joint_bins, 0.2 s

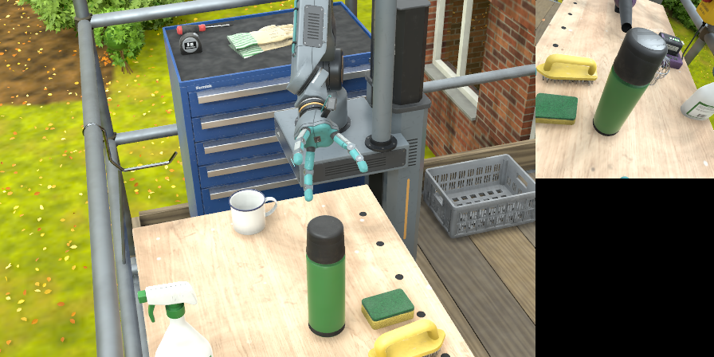R joints -69 17 119 -20 -29 128, 238 599 271, 14 92 -38, 96 -21 -16, 142, tips 0 -82 147, 71 41 147, -71 41 147. Torso joints 514. Camera 588 1785 1120, -16 -81 -57, -97 23 -6

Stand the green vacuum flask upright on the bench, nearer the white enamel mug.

137 157 127 147 73 116 255 128 128 128 128 128 128 128 128 128 128
